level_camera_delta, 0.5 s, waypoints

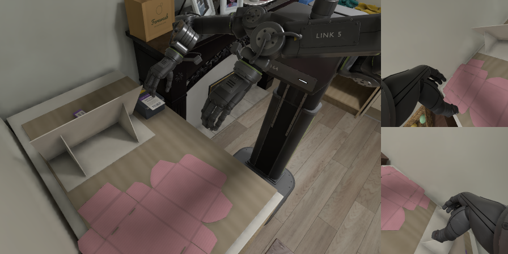R -97 511 643, -16 97 -16, -70 -23 -68, 52, tips 12 7 105, 18 72 106, 3 72 105, -10 73 102, -23 74 92. L 75 402 410, -4 100 -2, 81 4 58, 60, tips 13 -4 105, 18 -76 106, 3 -77 105, -10 -75 102, -23 -77 91. Base. Camera 824, 1 73 68, 100 -2 0

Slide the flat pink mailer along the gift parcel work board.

R465597400499500501500t500500500i500500500r500500500l500500500 L488626439496537512493t500497500i500503499m500504500r500502500l500502501 B500500500
